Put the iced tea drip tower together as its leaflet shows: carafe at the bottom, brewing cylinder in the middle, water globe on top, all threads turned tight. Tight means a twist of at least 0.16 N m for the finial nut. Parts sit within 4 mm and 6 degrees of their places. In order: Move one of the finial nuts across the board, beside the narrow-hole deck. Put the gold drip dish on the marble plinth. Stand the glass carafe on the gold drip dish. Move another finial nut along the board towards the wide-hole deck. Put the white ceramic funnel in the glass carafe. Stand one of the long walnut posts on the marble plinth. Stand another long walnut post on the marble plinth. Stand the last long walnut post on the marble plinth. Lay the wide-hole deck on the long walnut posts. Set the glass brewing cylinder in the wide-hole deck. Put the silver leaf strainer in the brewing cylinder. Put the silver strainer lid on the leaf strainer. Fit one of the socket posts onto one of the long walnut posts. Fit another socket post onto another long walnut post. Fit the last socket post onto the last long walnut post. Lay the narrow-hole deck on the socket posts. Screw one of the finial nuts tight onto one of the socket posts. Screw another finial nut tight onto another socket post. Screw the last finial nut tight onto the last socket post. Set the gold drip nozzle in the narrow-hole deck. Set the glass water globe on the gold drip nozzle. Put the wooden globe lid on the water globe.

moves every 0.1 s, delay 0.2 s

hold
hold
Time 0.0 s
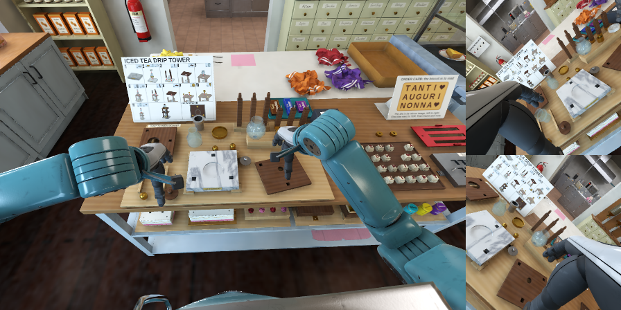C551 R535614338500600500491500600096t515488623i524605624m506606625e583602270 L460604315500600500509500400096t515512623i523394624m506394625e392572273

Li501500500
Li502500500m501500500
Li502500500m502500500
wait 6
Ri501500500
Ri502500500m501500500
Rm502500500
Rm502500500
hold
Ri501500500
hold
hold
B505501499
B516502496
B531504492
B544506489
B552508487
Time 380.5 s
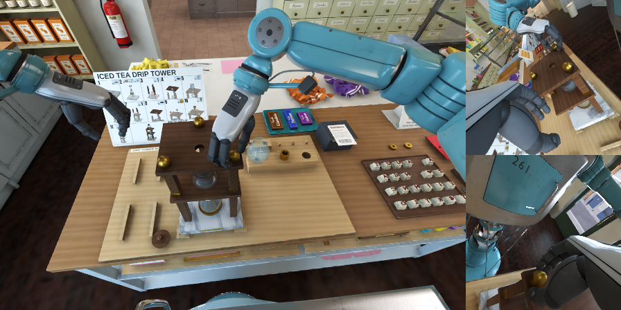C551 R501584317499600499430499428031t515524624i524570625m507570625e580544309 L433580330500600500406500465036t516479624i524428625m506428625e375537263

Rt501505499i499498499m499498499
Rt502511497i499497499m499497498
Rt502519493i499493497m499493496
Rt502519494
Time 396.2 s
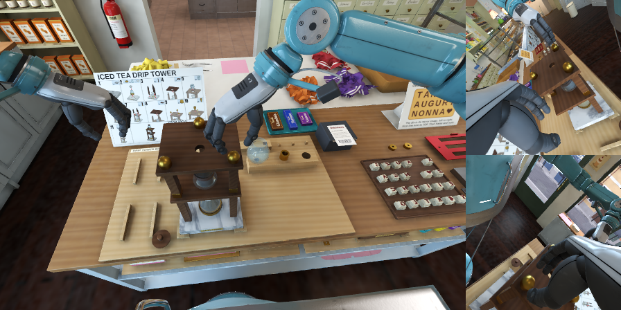C551 R503573320497600499403497476045t515517625i524577625m507577625e593538305 L433580330500600500406500465036t516479624i524428625m506428625e375537263

R525506528500511499500e517500491
R530515534500514500500e518503490
R533520538500516500500
R536525540500519499500
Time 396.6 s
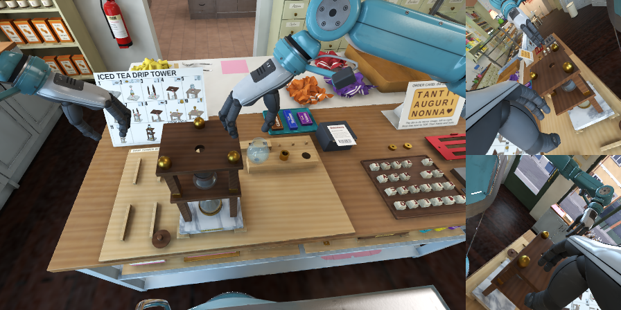C551 R513576331498600500401498490050t515514624i524580625m507579625e599538302 L433580330500600500406500465036t516479624i524428625m506428625e375537263

R536528541500521499500
R536529541501521499500
R535528539501521499500
R531528535501520499500
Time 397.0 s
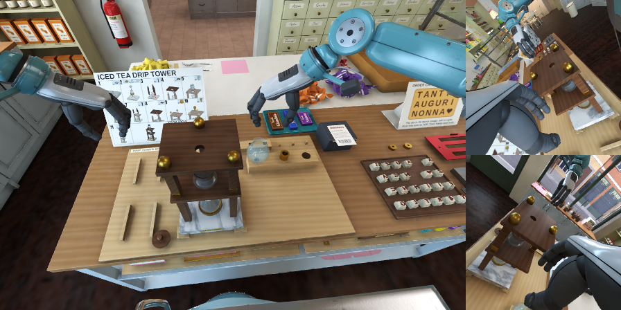C551 R530589350499600500403499523050t515514624i524580625m507580625e605543297 L433580330500600500406500465036t516479624i524428625m506428625e375537263

R527528531500518500500e503506497
R523529527500517500500
R520531524501516499500
R517535521501515499500
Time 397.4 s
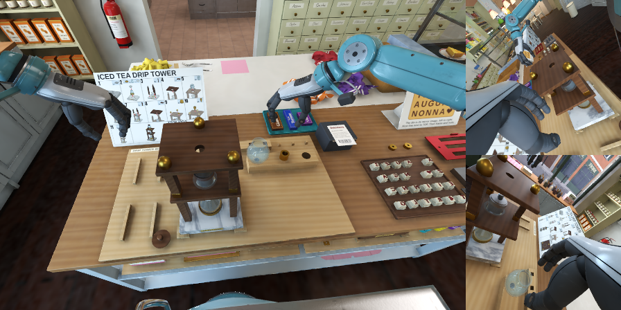C551 R540599362499600500411499546050t515514624i524580625m507580625e606547296 L433580330500600500406500465036t516479624i524428625m506428625e375537263

R515537518501515500500
R513538515500515500500
R510539512500514499500
R507543509500513499500
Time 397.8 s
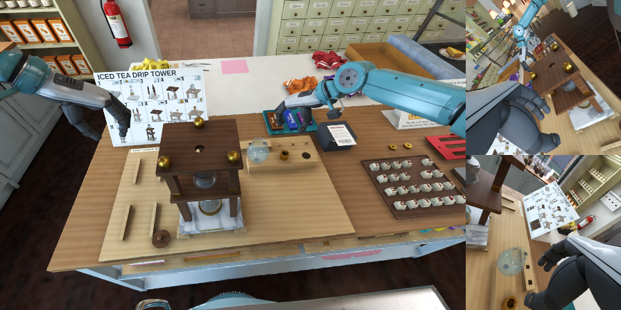C551 R547615370499600500424500564050t515514624i524580625m507580625e604553296 L433580330500600500406500465036t516479624i524428625m506428625e375537263

R505546506501513500500e490516502
R503547503501512500500
R502543502501510499500
R501534500500506499500
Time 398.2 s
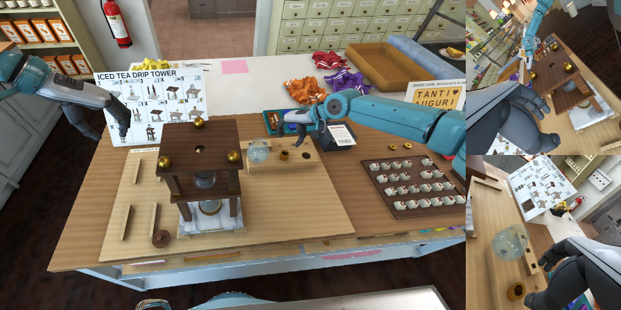C551 R550637373500600500439500579050t515514624i524580625m507580625e600560297 L433580330500600500406500465036t516479624i524428625m506428625e375537263

R500521500500503500500
R500510500
hold
hold
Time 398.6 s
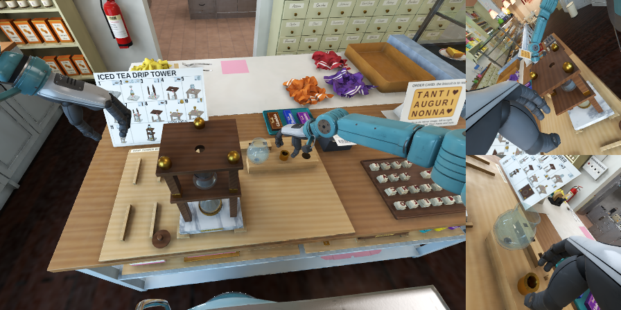C551 R550645373500600500442500582050t515514624i524580625m507580625e596566297 L433580330500600500406500465036t516479624i524428625m506428625e375537263

hold
R500504500
R500508500
R500511500
R500511500
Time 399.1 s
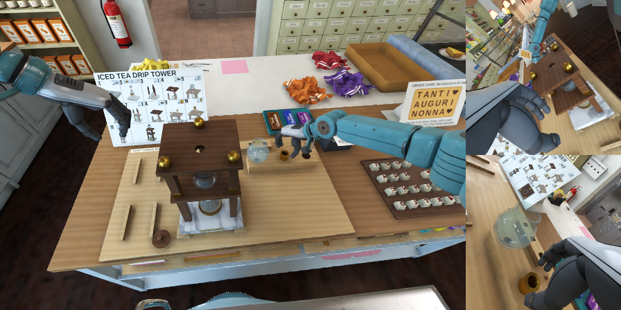C551 R550646373500600500442500581050t515514624i524580625m507580625e595567297 L433580330500600500406500465036t516479624i524428625m506428625e375537263

R499510500
R500508500t500504500i500497500m500498500
R500505501t500510500i500492500m500492500
R500503501t500513500i500488500m500489500
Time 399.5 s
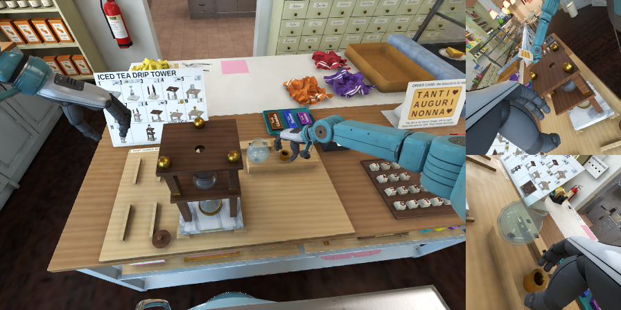C551 R550650373500600500442500581050t515514624i524580625m507579625e593569297 L433580330500600500406500465036t516479624i524428625m506428625e375537263

Rt500511500i500488500m500489500
Rt501502499i500499500m500499500
Rt501505498i500500499m500500499
Rt502512496i499497498m500498498
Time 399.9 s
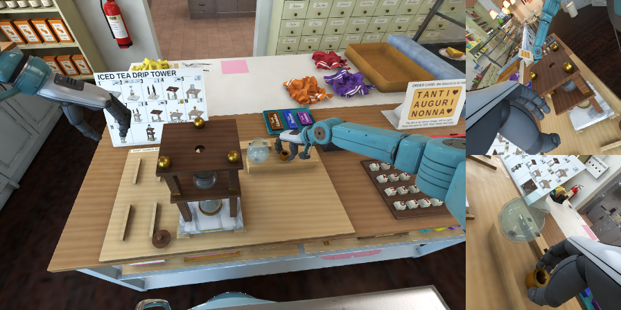C551 R550651373500600500442500581029t515525625i524569626m507569625e593570297 L433580330500600500406500465036t516479624i524428625m506428625e375537263

Rt501514496i499494498m500495498
hold
R500499500t501513497i499492498m499493498
R500494500
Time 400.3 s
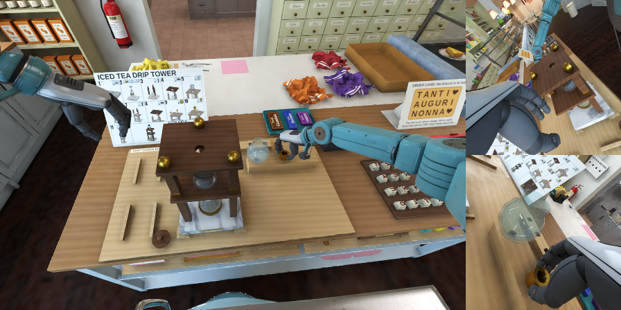C551 R550651373500600500442500581027t515527623i524570625m507569624e593570297 L433580330500600500406500465036t516479624i524428625m506428625e375537263

R500488500t501510498i499493499m500495499
R500484500t501508498i500495499m500497499
R500483500
R500483500t501510498i499494499m500496499e507488502
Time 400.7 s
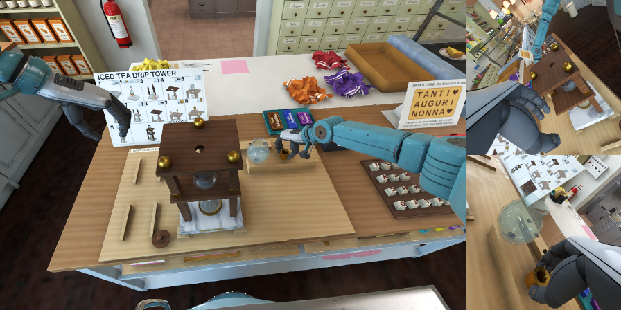C551 R550648373500600500442500581027t515527624i523569625m506569624e595567297 L433580330500600500406500465036t516479624i524428625m506428625e375537263

R500483500t501512497i499493499m500495499e507487502
R500479500t501514497m500494499
R499474500i499492498m500494498
R500461501t501515497i499491498m500493498
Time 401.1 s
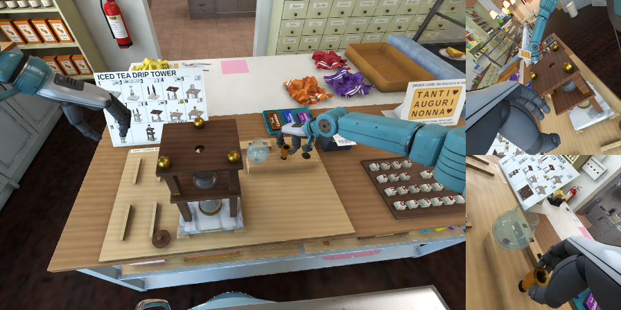C551 R550640373500600500442500581027t515527624i524569625m506569625e598562297 L433580330500600500406500465036t516479624i524428625m506428625e375537263

R500451500i499490498m500492497
R500443500
R498442499e512472498
R496446497e509475498
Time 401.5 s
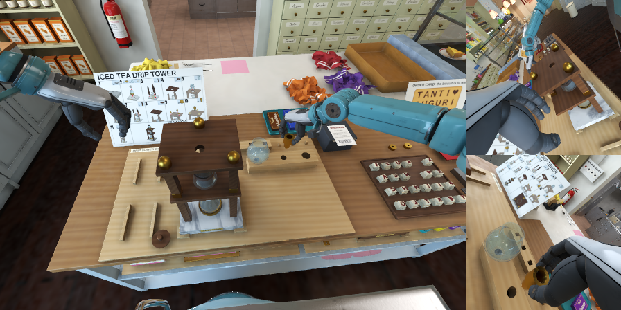C551 R550620373500600500442500582027t515527624i524568625m507568624e604553296 L433580330500600500406500465036t516479624i524428625m506428625e375537263

R494452496e506479498
R492456494e503480500
R488459492
R484461489
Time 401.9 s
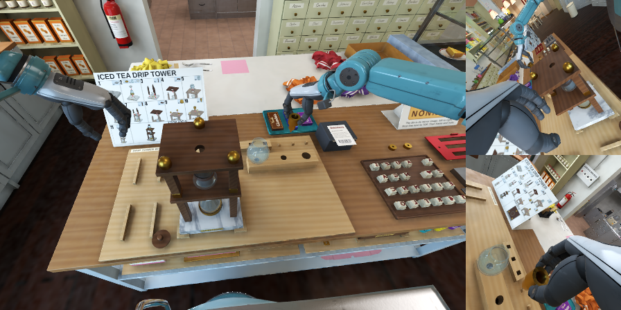C551 R548601372500600500442500581026t515526624i524568625m507568624e607544296 L433580330500600500406500465036t516479624i524428625m506428625e375537263

R480462487
R477464484
R475467483
R472472481
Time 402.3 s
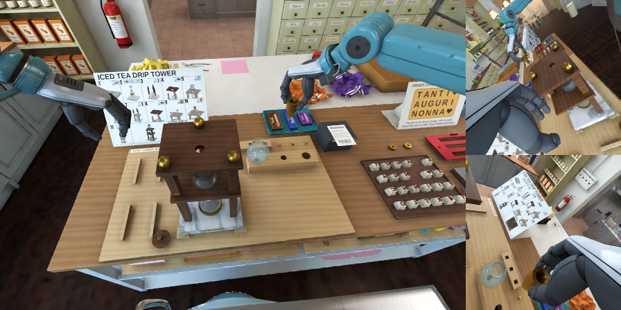C551 R541585366500600500442500582026t515526624i524568625m507568624e606537296 L433580330500600500406500465036t516479624i524428625m506428625e375537263

R469475479e490483506
R464475475
R459474471
R455473468
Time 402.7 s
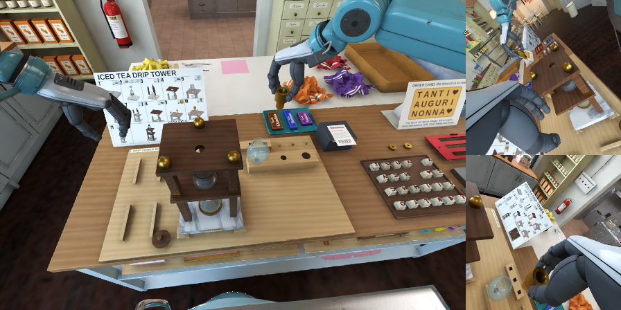C551 R528572358500600500442500582026t515526624i524568625m507568624e602530299 L433580330500600500406500465036t516479624i524428625m506428625e375537263

R453473467
R453474468e468477511
R456477469
R460483472
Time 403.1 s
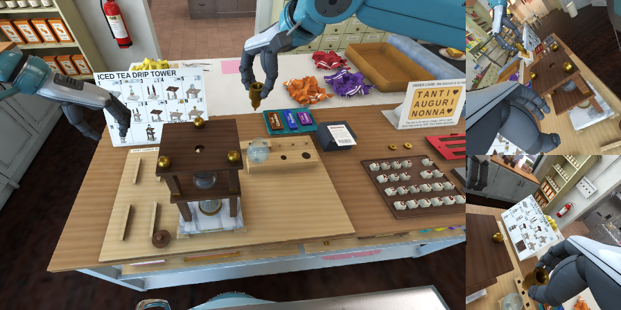C551 R509561344500600500442500582026t515526624i524568625m507568624e591522304 L433580330500600500406500465036t516479624i524428625m506428625e375537263

R464489474
R469497478t500516495i499492498m500494498
R473503481
R478510485
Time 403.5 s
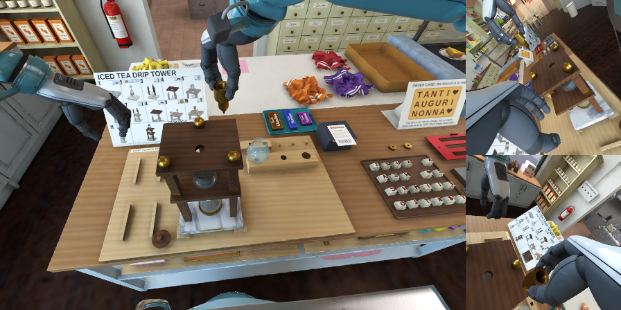C551 R492555332500600500442500582026t515526624i524568625m507568624e578516307 L433580330500600500406500465036t516479624i524428625m506428625e375537263

R483516488e486501503
R489523492
R493528495
R496526497
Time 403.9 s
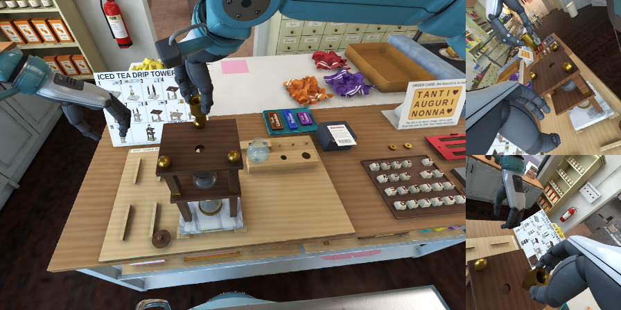C551 R484560326500600500442500581026t514527624i524568625m507568625e571517308 L433580330500600500406500465036t516479624i524428625m506428625e375537263

R499520499
R500510500t502516496m499493498
R500503500
hold
